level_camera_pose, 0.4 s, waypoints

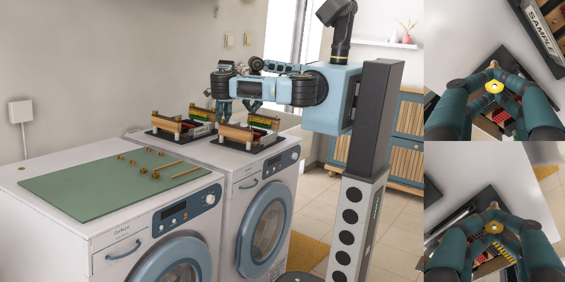R 218 455 1949, 0 100 0, 94 0 35, 0, tips 19 -3 130, 19 3 130, -19 4 129, -19 -4 129. L 74 456 1737, 0 100 0, -20 0 98, 0, tips 19 3 129, 19 -4 130, -19 -3 129, -19 4 129. Base. Camera 1420, 2 30 95, 100 -6 0
R555614737500600500594500535000t500500500i500500500m500500500r500500500 L518614684500600500480500598000t500500500i500500500m500500500r500500500 B500500500

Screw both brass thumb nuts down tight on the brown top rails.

R555613737500600500577500436000t499506497i500491495m500491495r500508496 L518614684500600500575500567000t500496497i500509496m500508495r500490495
